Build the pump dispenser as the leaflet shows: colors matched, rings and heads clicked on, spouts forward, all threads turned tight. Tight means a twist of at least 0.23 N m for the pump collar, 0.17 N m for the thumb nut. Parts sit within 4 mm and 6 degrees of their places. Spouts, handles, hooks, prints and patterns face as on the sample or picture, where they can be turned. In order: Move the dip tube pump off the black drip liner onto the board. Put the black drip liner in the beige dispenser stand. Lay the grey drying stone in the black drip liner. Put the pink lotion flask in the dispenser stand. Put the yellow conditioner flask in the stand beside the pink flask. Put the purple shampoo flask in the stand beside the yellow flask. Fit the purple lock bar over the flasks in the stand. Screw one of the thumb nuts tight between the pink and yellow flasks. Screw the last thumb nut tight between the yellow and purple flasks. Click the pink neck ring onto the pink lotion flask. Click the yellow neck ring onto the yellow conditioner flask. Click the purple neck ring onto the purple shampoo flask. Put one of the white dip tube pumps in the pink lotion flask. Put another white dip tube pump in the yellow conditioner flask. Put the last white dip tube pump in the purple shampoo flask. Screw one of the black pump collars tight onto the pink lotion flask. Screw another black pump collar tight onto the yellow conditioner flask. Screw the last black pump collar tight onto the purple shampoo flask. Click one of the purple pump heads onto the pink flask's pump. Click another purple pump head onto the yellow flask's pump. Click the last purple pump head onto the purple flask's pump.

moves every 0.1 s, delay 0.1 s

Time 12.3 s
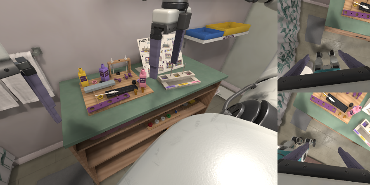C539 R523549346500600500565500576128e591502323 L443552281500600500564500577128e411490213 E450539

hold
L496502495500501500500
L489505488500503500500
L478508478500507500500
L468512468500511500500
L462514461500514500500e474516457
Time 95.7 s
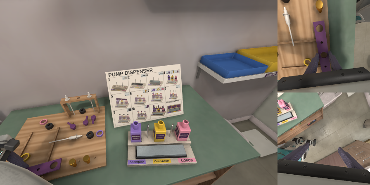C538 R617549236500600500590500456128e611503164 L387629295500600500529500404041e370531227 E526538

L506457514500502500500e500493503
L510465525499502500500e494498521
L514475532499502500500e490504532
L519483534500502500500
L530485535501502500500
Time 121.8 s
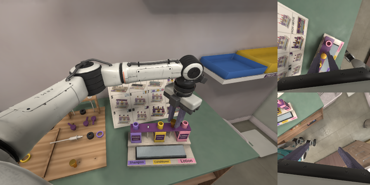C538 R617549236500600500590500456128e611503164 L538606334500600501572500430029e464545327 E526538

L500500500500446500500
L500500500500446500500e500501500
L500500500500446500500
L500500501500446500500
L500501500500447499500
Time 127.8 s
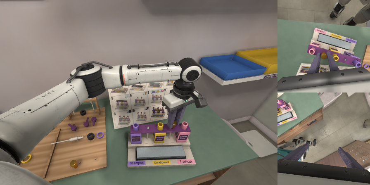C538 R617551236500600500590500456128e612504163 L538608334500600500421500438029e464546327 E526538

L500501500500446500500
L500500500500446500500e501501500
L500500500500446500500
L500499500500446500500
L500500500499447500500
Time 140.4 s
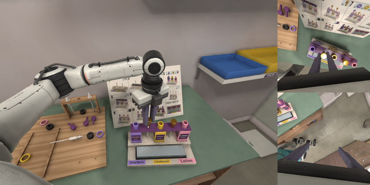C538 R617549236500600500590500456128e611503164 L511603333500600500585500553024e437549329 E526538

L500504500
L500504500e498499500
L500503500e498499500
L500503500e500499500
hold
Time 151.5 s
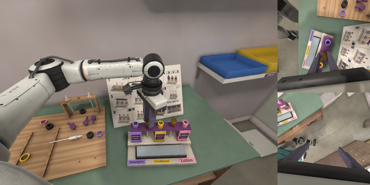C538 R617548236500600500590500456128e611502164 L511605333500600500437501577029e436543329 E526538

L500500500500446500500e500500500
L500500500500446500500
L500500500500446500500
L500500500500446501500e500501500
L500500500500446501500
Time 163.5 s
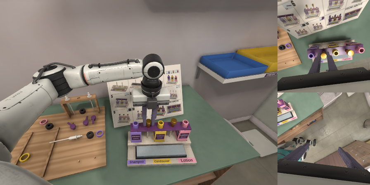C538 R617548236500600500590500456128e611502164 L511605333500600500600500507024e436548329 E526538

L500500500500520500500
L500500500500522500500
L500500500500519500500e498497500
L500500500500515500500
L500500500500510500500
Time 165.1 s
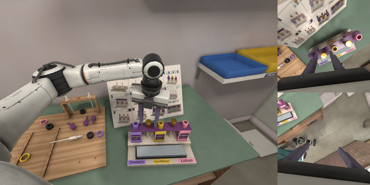C538 R617548236500600500590500456128e611502164 L511603333500600500596499471051e436546329 E526538

L486489483
L471494475500502500500
L458498470500502500500
L447501475500503500500e448497486
L441504483499503501500
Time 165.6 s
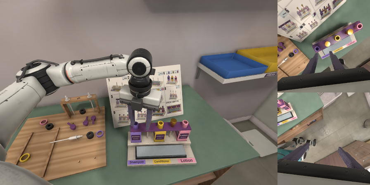C538 R617548236500600500590500456128e611502164 L496598322501600500595499468051e419544326 E526538

L438505493499503501500
L437506503499504501500
L437506508499504501500
L437506510499504501500
L437506509500504501500
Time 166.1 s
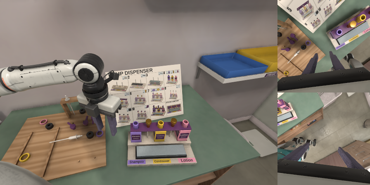C538 R617548236500600500590500456128e611502164 L463601322501600500592499462051e386541305 E526538

L437507506500503501500
L437507502500503501500
L437507501500504500500
L437507501500504500500e480484445
L437508503500504501500e486489452
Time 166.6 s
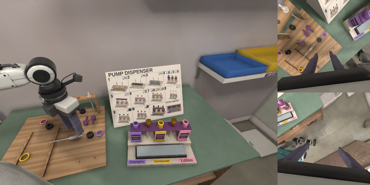C538 R617548236500600500590500456128e611502164 L425605324501600499589499455051e369532274 E526538

L438509509501505501500e493492465
L440510515501505501500e497493478
L442511521500504501500e499498492
L444511527500504501500e500503503
L447512532500504501500
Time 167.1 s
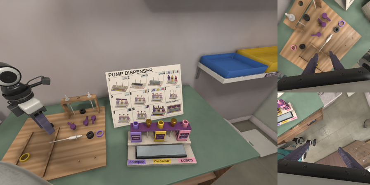C537 R617548236500600500590500456128e611502164 L396610332501600500586499449051e367530264 E526538

L450514535500504501500
L453516538501504501500
L456518541501504501500
L463524541
L471529538501502501500
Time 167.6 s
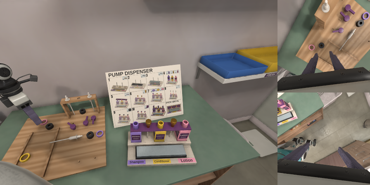C537 R617548236500600500590500456128e611502164 L369619351501600499582499443051e371535281 E526538

L482529528501502501500
L492525516501502501500
L499515508
hold
hold
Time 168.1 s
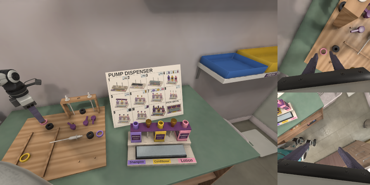C538 R617548236500600500590500456128e611502164 L362630361500600500581500441051e376540291 E526538

L501500500
hold
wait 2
L501501500
hold
hold
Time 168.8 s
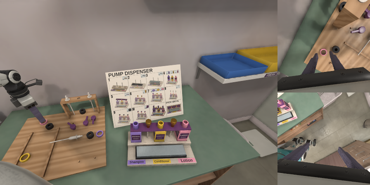C538 R617548236500600500590500456128e611502164 L363631361500600500581500441051e376540291 E526538

hold
L500505501
L500510501
L500515501
L500516501
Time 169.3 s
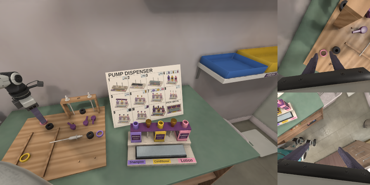C538 R617548236500600500590500456128e611502164 L363635362500600500581500441051e377541293 E526538

L500515501
L500511500
L500506500
hold
hold
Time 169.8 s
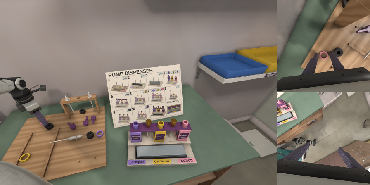C538 R617548236500600500590500456128e611502164 L363639362500600500581500441051e378542294 E526538

hold
hold
hold
L500499500
hold
hold
hold
L500500500500500500470
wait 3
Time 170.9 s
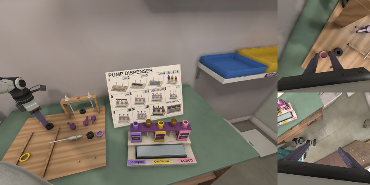C538 R617548236500600500590500456128e611502164 L363639362500600500581500441035e378542294 E526538

hold
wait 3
L500489500
L500477500
L503462501
L508452502
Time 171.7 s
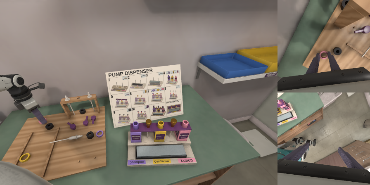C538 R617548236500600500590500456128e611502164 L363630362500600501581500441035e376539291 E526538

L517447503499501500500
L527449503
L538455503
L548462502
L554470501
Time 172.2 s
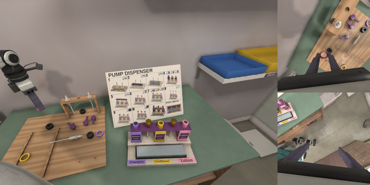C538 R617548236500600500590500456128e611502164 L377606363500600500580500440035e375537288 E526538

L557477500
L559482499
L560485498
L561488497
L562489496
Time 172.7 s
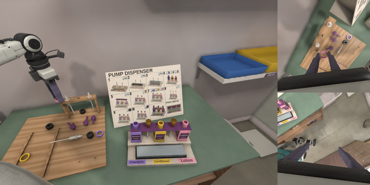C538 R617548236500600500590500456128e611502164 L408595363500600500580501440035e379538296 E526538

Re500501500 L561491495e517500523
L561492494500501500500e519498524
L561493494
L561495493
L561496493
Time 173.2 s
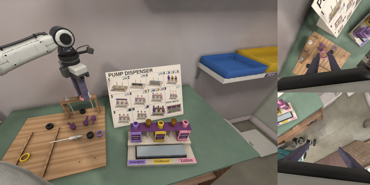C538 R617548236500600500590500456128e611502164 L445590359499600500580501440035e391538310 E526538

L562497492
L561497491e535499525
L561497491e538497524
L561498490500501499500e541498521
L561500489e543500519
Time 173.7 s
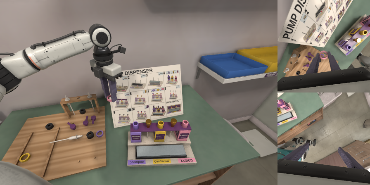C538 R617548236500600500590500456128e611502164 L478588354499600500579501439035e412537323 E526538

L560501489e546500517
L560501489e548499512
L561502488e552499510
L561503487e553500506
L560504486e551499501
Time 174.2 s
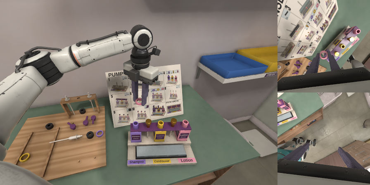C538 R617548236500600500590500456128e611502164 L511589347499600500579501439035e441537330 E526538

L559506485e553500498
L559508484e553501494
L558511483e552502490
L554516483e548503487
L546520484
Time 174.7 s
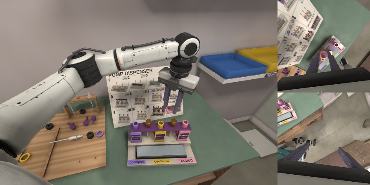C538 R617548236500600500590500456128e611502164 L540594339499600500579501439035e470538325 E526538

L531520488
L516519493
L506512498
L502504500500501499500
hold
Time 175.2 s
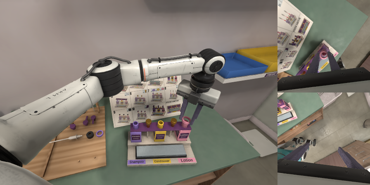C538 R617548236500600500590500456128e611502164 L552602335500600500579500439035e478541322 E526538

hold
hold
L499502500
L499504500
L500505501500499500500
L500505501
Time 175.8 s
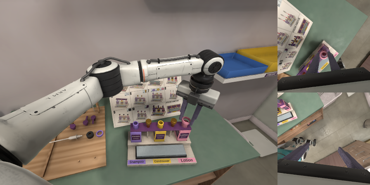C538 R617548236500600500590500456128e611502164 L552603335500600500579500438035e478541322 E526538

L500505500
L500505499
L500505500
L500505500
L500505500
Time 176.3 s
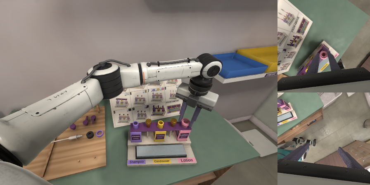C538 R617548236500600500590500456128e611502164 L552606335500600500579500439035e478543322 E526538

L500505500
L500505500
L500505500
L500505500
L500504500
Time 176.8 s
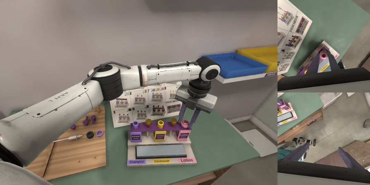C538 R617548236500600500590500456128e611502164 L552609335500600500579500439035e478544322 E526538

L500502500
hold
hold
L500500500500500500510
L500500500500500500506
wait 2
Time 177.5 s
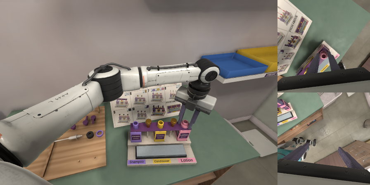C538 R617548236500600500590500456128e611502164 L552609335500600500579500439045e478545322 E526538

hold
hold
L500497500
L500493500
L500492500
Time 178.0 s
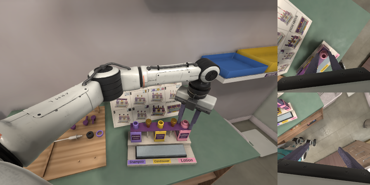C538 R617548236500600500590500456128e611502164 L552607335500600500579500439041e478544322 E526538

hold
hold
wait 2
L500500500499500500487
hold
hold
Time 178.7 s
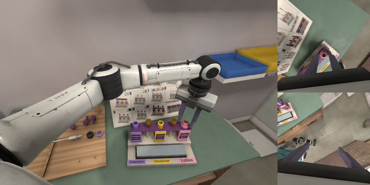C538 R617548236500600500590500456128e611502164 L552607335500600499579499439041e478544322 E526538

hold
L500501500
L500505500
L500509500
L500511500
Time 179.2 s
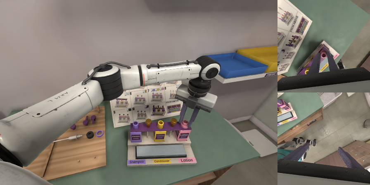C538 R617548236500600500590500456128e611502164 L552608335500600500579499439028e478544322 E526538

L500516500
L500521500500500501500
L500524500
L500525500
L500524500
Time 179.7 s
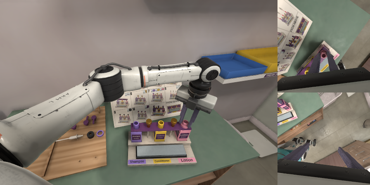C537 R617548236500600501590500456128e612502165 L553608336501600501579500439028e479545322 E526538

L500518500
L500511500
L500504500
L500498500e498494501
L500496500e498493501
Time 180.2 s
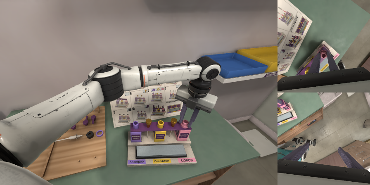C538 R617547236500600500590500456128e611501164 L552607335500600500579500439028e478543321 E526538

Le500496500
hold
hold
hold
hold
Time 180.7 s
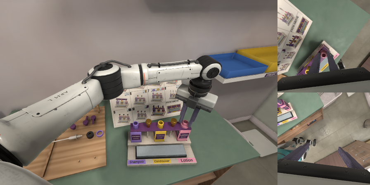C538 R617548236500600500590500456128e611502164 L552607335500600500579500439028e478543322 E526538

L500490500500500500523
L498480501500501500500
L489476507
L477479513500502500500
L461483517500503500500
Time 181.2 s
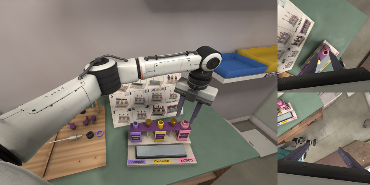C537 R617548236500600500590500456128e611502164 L547598338500600500578500437051e473539324 E526538

L447487517499504500500
L440491515499505500500
L438494512500505500500e440500509
L437497508500506501500e441498504
L436497506499506501500e442498499
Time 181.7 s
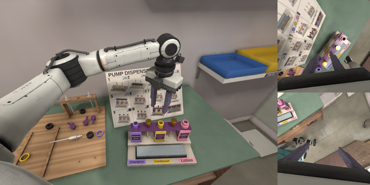C538 R617548236500600500590500456128e611502164 L516593345501600501572500430051e443539330 E526538

L436498504499506501500
L436499501500506501500
L436500499500507501500
L436500498499507501500
L436501496499507501500
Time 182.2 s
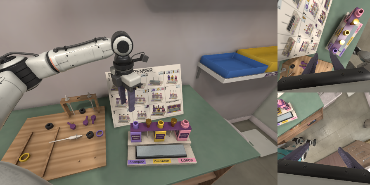C538 R617548236500600500590500456128e611502164 L477592346500600500562500421051e410539323 E526538

L437502494499507501500
L437502493500507501500
L437502491500507501500
L437503490499507500500
L437503488499506500500
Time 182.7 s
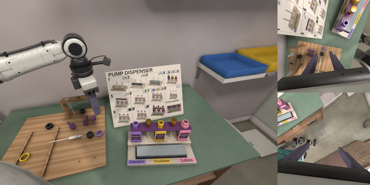C538 R617548236500600500590500456128e611502164 L446593342501600500552500414051e384538302 E526538

L438504487500506501500
L439505485500507501500
L439507483499507501500
L439508482499507501500e481493447
L440510480500507501500e486495447
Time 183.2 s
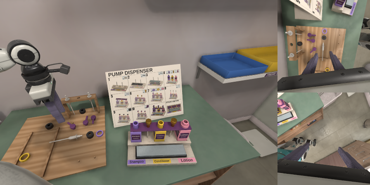C538 R617548236500600500590500456128e611502164 L413596333500600500541499409051e369534273 E526538

L442513479500506500500e491495450
L443517476500506501500e495494452
L446520474500506501500e498498455
L451527473500506501500
L457535474500505500500
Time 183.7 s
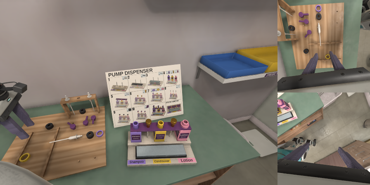C537 R617548236500600500590500456128e611502164 L381609319500600500529500404051e366532248 E526538

L467543478500505500500
L478548483500504501500
L489542490500503501500e500505501
L495530496500502501500e499507504
L499515499
